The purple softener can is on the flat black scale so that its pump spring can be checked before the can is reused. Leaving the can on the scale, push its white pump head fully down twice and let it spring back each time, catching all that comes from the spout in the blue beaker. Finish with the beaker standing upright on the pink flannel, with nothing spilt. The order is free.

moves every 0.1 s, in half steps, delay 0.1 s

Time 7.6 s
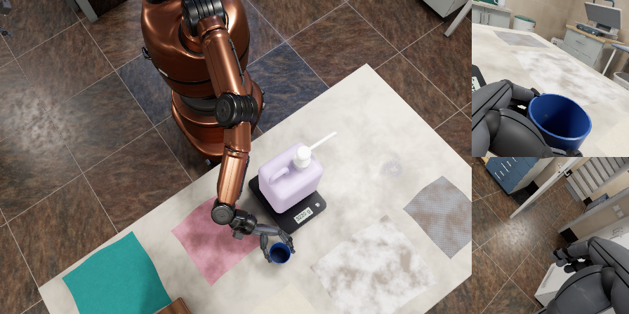C570 R339689398500600501418500442081t513490603i518589604m503590605r489590602e378684473 L510805286533542416407500463057t513492605i517419607m503426605r490425602e482746378

L466460526t499490499m500509499
L450466538r500502500
L435474552
L427482565e503458505
L429486575499502502500e507462506
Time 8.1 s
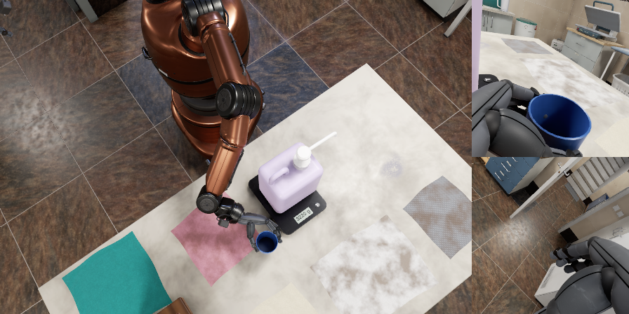C570 R339689398500600501418500442081t513490603i518589604m503590605r489590602e378684473 L499796295533542416407501464056t513491604i517420607m503426605r489426602e484733378

L437488584499504502500
L445488590500506500500
L454490595500508500500
L461494599500508500500e510474509
L469494601500508500500e512482510
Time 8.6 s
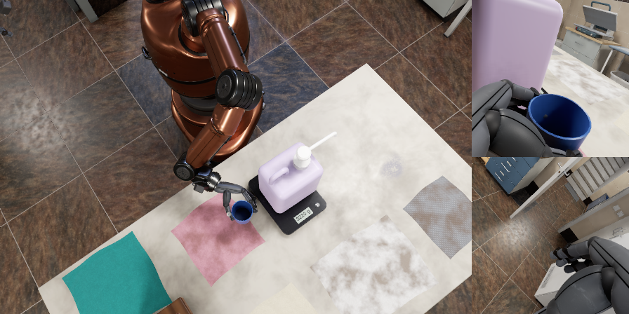C570 R338689398500600501418501442081t513490603i518589604m503590605r489590602e378684474 L482793319528542414405500469056t513491604i517420607m503426605r489426602e486721381

L483496603500506500500e502478507
L501498606e484464504
L524500598500494500500e472460502
L546504592500488500500e486470506
L565504579500482500500
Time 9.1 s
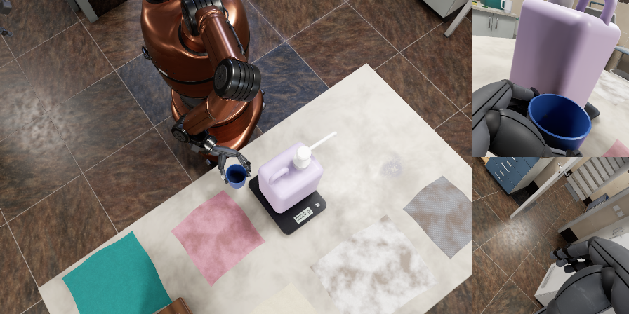C570 R338689398500600501418500442081t513490603i518589604m503590605r489590602e378683474 L480791347526542413404500472056t513491604i517420607m503426605r489426602e484713382

L581506567500478500500
L587506560500476500500
L587506558500474500500e544494521
L588506556502476501500t498490499m501508499e547494526
L593506554502478501500e544492529
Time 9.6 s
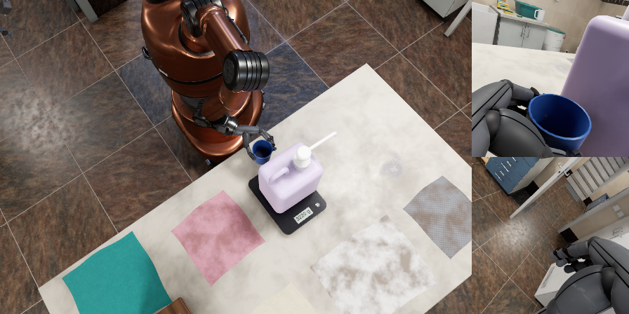C570 R339689398500600501418500442081t513490603i518589604m503590605r489590602e378684474 L502793366542542420412500453056t513491604i517420607m503426605r489426602e492710387

R502498501 L595506546500482500500e541490531
L598504536500490500500e540488534
L596504519500502500500e540486536
L594504498501516498500
L583504480501526498500
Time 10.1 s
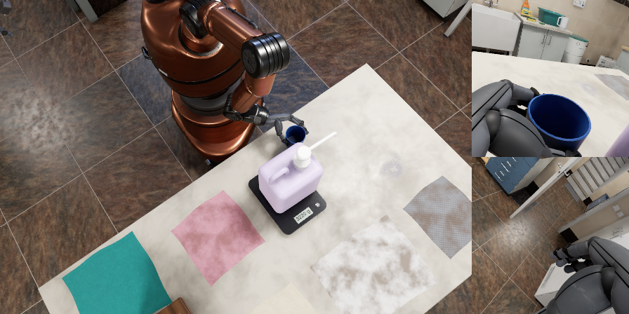C570 R339689398500600501418501442081t513490603i518589604m503590605r489590602e378684474 L529795377551542425418500443056t512491604i517420607m504426605r489426602e504707396

L572504467500532500500
L563506456500532500500
L554510449500528500500
L540518447500518500500
L524526453
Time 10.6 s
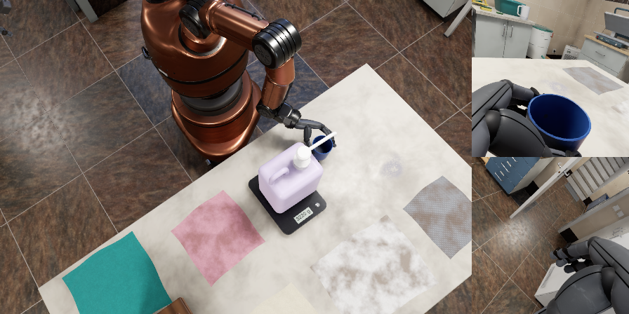C570 R339688398500600501418500442081t513490603i518589604m503590605r489590602e378684474 L547797367530542414406500467056t512491604i517420607m504426605r489426602e510706402

L510528465
L503528482
L502524494t500490500
L500518500
L498512499e508512502
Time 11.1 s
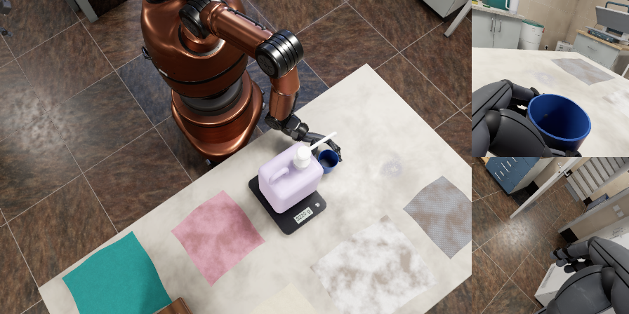C570 R339688398500600501418500442081t513490603i518589604m503590605r489590602e378684474 L551804359528542414405500470056t512491604i517420607m504426605r489426602e512714399

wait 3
Lt500492500m500506500
Lt500497500i499500500m500502500r500501500
Lt500501500i500499500m500499500r500499500
Lt500503500i500497500m500497500r500497500
Lt500505500i500497499m500495500r500494500
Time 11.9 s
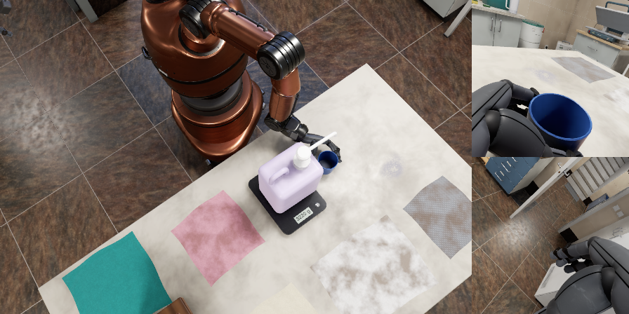C570 R339688398500600501418500442081t513490603i518589604m503590605r489590602e378684474 L551806359528542414405500470059t513493605i517419607m504425606r490425602e513715400

Lt500514500i500495499m500490500r500490500
Lt500514499i500493498
Lt500508500m499495500
L501498502
L500496508t500499500i501500500
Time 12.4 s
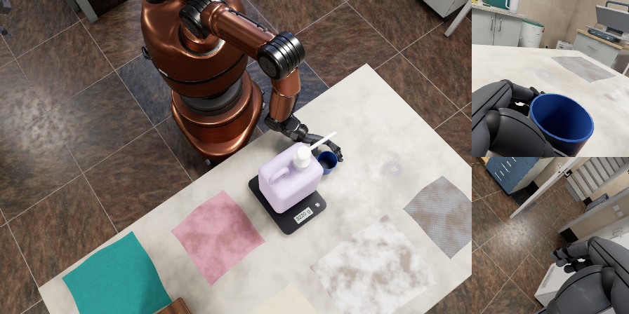C570 R339688398500600501418500442081t513490603i518589604m503590605r489590602e378684474 L551806359527542414405500470081t513507604i517412605m504415606r489415602e513715400

L496492515i500504501
L491484531
L487478544
L485472552500502500500
L485466554501504498500
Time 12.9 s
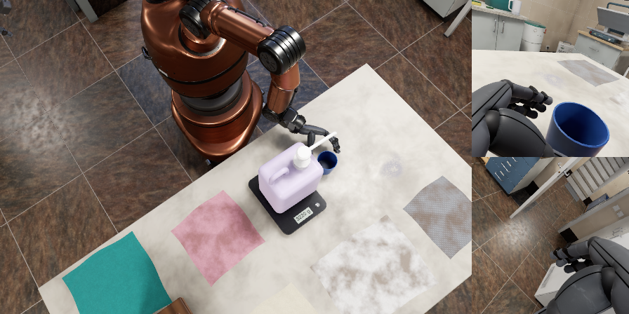C570 R339688398500600501418500442081t513490603i518589604m503590605r489590602e378684474 L548802367527542414405500470078t513506604i517416606m503415606r489415602e513712401

L490456549505508495500
L499444539509514490500
L511426526515522484500
L518412516521530479500
L517400507522532473500
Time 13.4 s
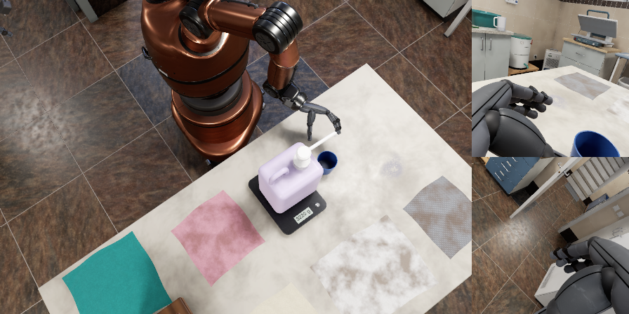C570 R339688398500600501418500442081t513490603i518589604m503590605r489590602e378684474 L548786377520548415402512484078t513506604i517416606m503415606r489415602e510698408

L513396499525530472500
L509392490527530470500
L501394484528526468500
L491398474528524468500
L483400466528522468500
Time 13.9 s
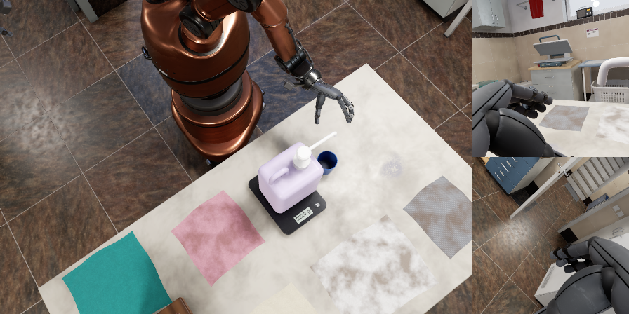C570 R339688398500600501418500442081t513490603i518589604m503590605r489590602e378684474 L550758376513564425409538517078t513506604i517416606m503415606r489415602e494674420

L473404457528522466500
L464412450530522467500
L454422443530522469500
L445432438529524471500e443480533
L439446437529524473500
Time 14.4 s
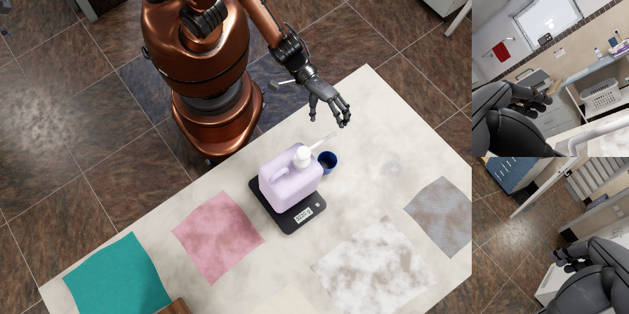C570 R339688398500600501418500442081t513490603i518589604m503590605r489590602e378684474 L540735363521578441431554548078t513506604i517416606m503415606r489415602e473661434

L440460439526524474500
L446470447520522481500
L457480461515518485500
L472488475509512490500
L482492484506506493500
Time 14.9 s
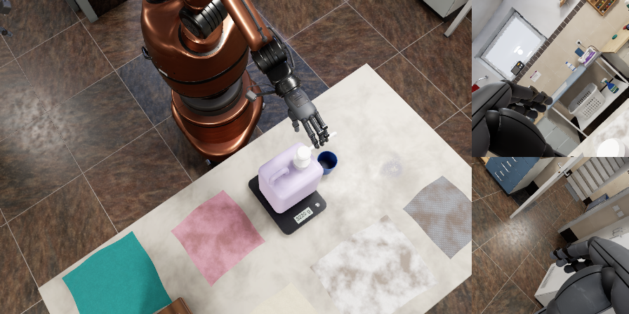C570 R339688398500600501418500442081t513490603i518589604m503590605r489590602e378684474 L526727349527584454454554570078t513506604i517416606m503415606r489415602e465659438

L492496491
L499498498
hold
L499500502500502500500
hold
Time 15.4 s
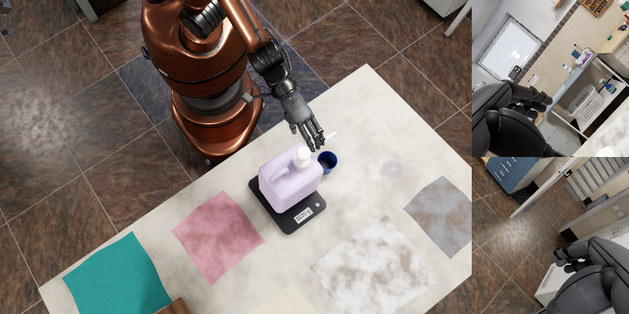C570 R339688398500600501418500442081t513490603i518589604m503590605r489590602e378684474 L525726348528585455456553572078t513506604i517416606m503415606r489415602e464659438

hold
L502500501i500499500
Lt514496501i501494498m500497500r500499500
Lt538470497i502481491m500487498r499493498
Lt549445483i504473484m500472493r498482494
Lt534428466i504474482m500464485r497473488
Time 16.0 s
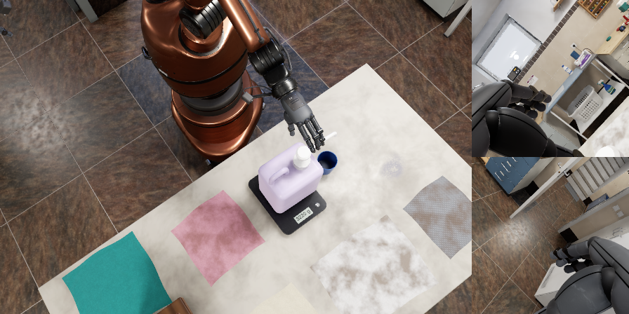C570 R339688398500600501418500442081t513490603i518589604m503590605r489590602e378684474 L525726348528585455456553573078t528500606i518409603m503411606r489413602e464659438

Lt501431461m501471483r497472483
Lr498485490
Lt483478487i501495495m500496496r499492493
Lt492496500i497506506m500506506r499498498
Lt495510507i492530520m499537518r500519512
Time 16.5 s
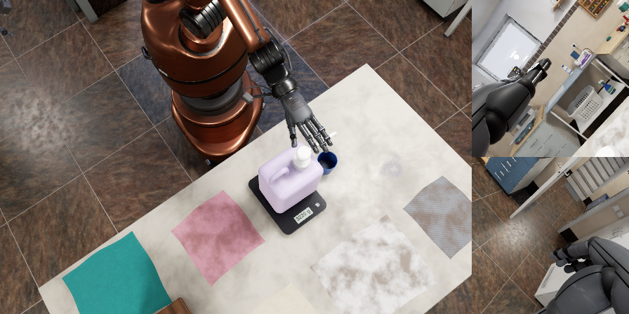C570 R339688398500600501418500442081t513490603i518589604m503590605r489590602e378684474 L525726348528585455456553573026t553416564i522383585m504374588r486382586e464659438

Lt491523511i492559523m500575505r503558513
Lt481533507i496566514m501579473r506580485
Lt473538498i499545503m502552457r505563461
Lt478528494r504530460
Li500508498r501506480
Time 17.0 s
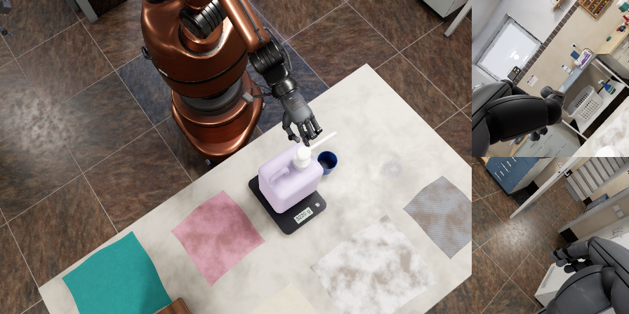C570 R339688398500600501418500442081t513490603i518589604m503590605r489590602e378684474 L525726348528585455456553573000t532445574i514450607m504460576r490460579e464659438

Lt494507498i500505499m500501496
Lt497502498i500505499r500500496
L502506499t499501499
L505518497
L507534496
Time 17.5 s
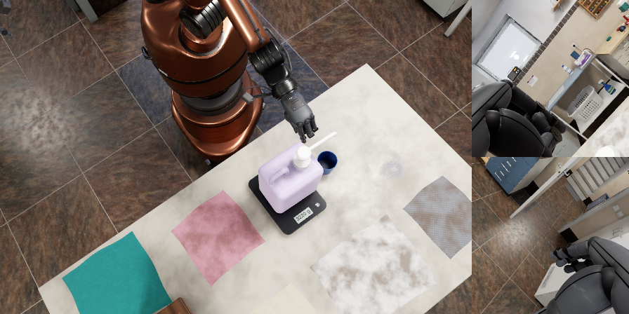C570 R339688398500600501418500442081t513490603i518589604m503590605r489590602e378684474 L525727348528585455456553573000t518462568i514459605m505463563r492466556e465659438

L508546494
L506548493
L505544495
L502538499
L500532500
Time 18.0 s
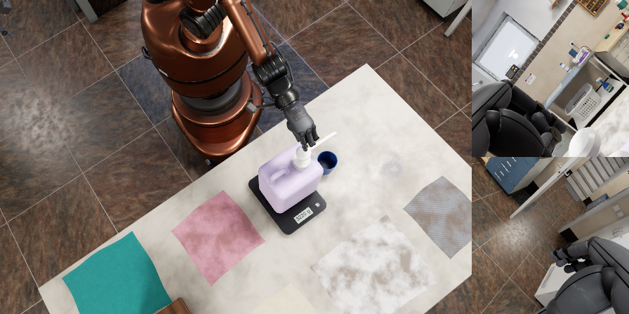C570 R339688398500600501418500442081t513490603i518589604m503590605r489590602e378684474 L527738346528585455456553573000t518462568i514459605m505463562r492466556e471662431

L499526502
L499526502i500501500
L500528500
L500530500
L500532500
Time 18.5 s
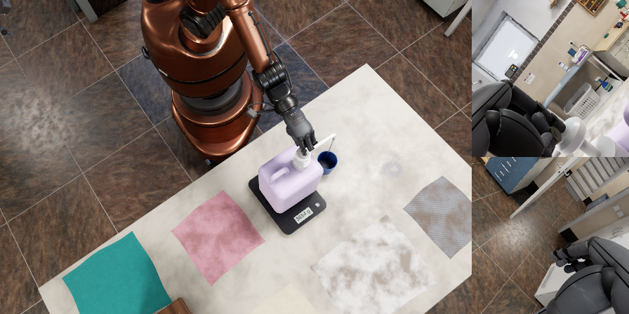C570 R338688398500600501418500442081t513490603i518589604m503590605r489590602e378684474 L527745346528584454456554572000t518462568i514458605m505463562r492466556e476664428

L500534500
L500532500501500502500i500503499
L501528498
L501526498
Li501504499
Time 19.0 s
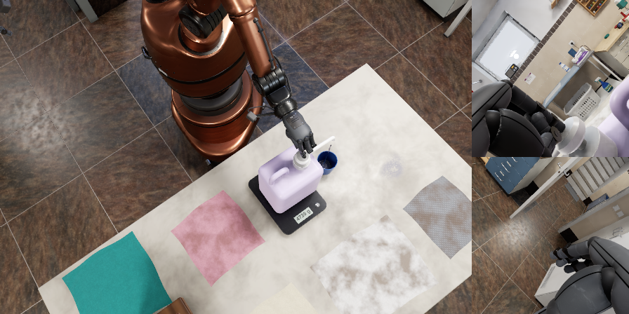C570 R338688398500600501418500442081t513490603i518589604m503590605r489590602e378684474 L527749347528584453456555571000t518462568i514457605m505463562r492466556e479666425

L503526497i501505498
Li501506498
Li501507498
Li501506498
Li501507498
